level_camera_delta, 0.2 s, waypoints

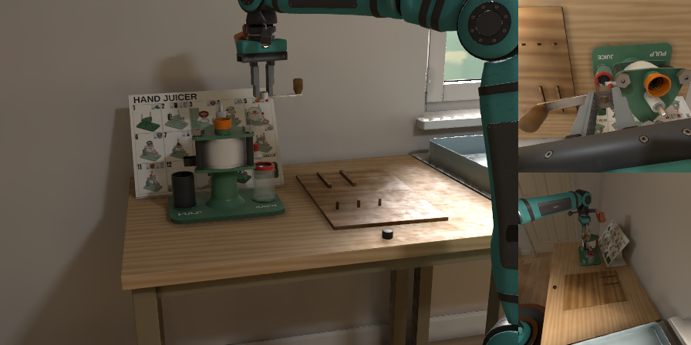R 3 200 1340, 0 100 0, -94 0 -35, 22. Camera 505, -1 29 96, 100 3 0

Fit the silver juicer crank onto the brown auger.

R437469519500507500494
